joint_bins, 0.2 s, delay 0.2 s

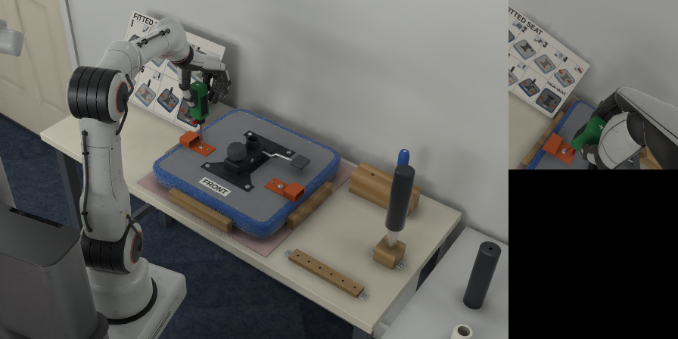R joints -12 3 105 -36 45 29, 650 85 250, 2 2 -100, 97 -25 1, 36, tips 21 39 176, 29 96 178, 6 95 177, -18 89 173, -40 93 155. Torso joints 420. Base. Camera -748 -687 1298, 71 30 -64, 40 -92 0

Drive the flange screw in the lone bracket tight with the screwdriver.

128 128 128 128 128 128 39 128 128 128 128 128 128 128 128 128 128 128 128 128 128 128 128 128 128 128
